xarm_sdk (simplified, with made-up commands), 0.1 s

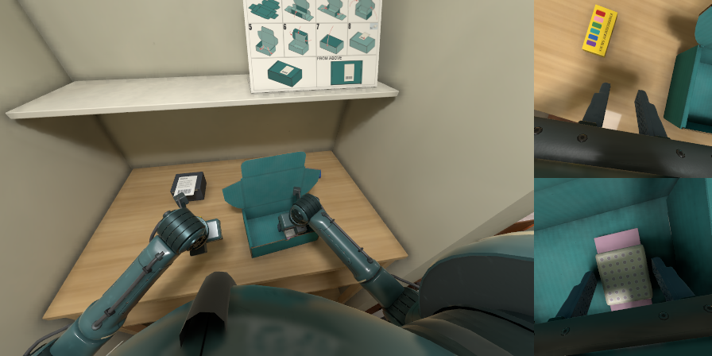R 443 -192 22, 33 2 -94, 3 -100 -1, 75. L 402 93 135, 44 3 -90, 4 -100 -1, 34. Base. Head -14 43. Camera 110 -19 607, 71 -17 -68, -24 -97 0
right.set_servo_cartesian([443.1, -191.7, 21.6, -179.6, -19.3, 1.7])
right.set_gripper_position(576)
left.set_servo_cartesian([401.8, 92.8, 135.3, -179.3, -26.1, 1.8])
left.set_gripper_position(266)
base.move(0.0, 0.0, 0.0)
head.move(-13.7, 43.0)

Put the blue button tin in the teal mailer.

right.set_servo_cartesian([443.5, -192.3, 21.8, -179.8, -19.5, 1.7])
left.set_servo_cartesian([401.8, 92.6, 135.3, -179.3, -26.1, 1.8])
